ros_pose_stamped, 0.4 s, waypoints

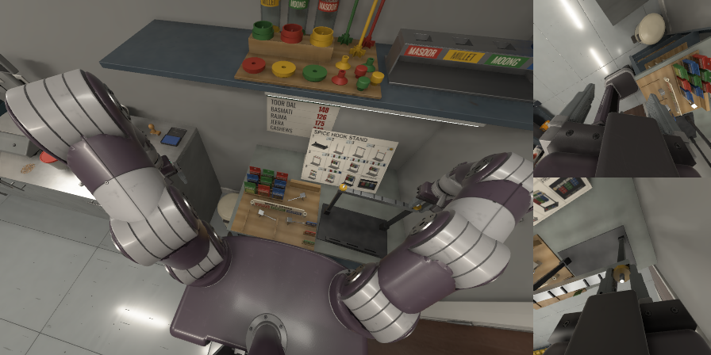R 444 -475 284, 0 0 -100, -24 -97 0, 28. L 254 421 392, 0 1 -100, 76 -65 0, 94. Base. Camera 9 16 982, 52 13 -85, 24 -97 0
right_pose: {position: {x: 0.4439, y: -0.4753, z: 0.2836}, orientation: {x: -0.992, y: 0.123, z: -0.001, w: 0.002}}
right_gripper: {position: 0.0279}
left_pose: {position: {x: 0.2541, y: 0.4208, z: 0.3919}, orientation: {x: -0.908, y: -0.419, z: -0.003, w: 0.003}}
left_gripper: {position: 0.0940}
base: {forward: 0.0000, left: 0.0000, turn_left: 0.000}

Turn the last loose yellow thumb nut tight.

right_pose: {position: {x: 0.4432, y: -0.4748, z: 0.2836}, orientation: {x: -0.951, y: 0.310, z: -0.002, w: 0.002}}
right_gripper: {position: 0.0001}
left_pose: {position: {x: 0.2539, y: 0.4210, z: 0.3919}, orientation: {x: -0.908, y: -0.419, z: -0.004, w: 0.003}}
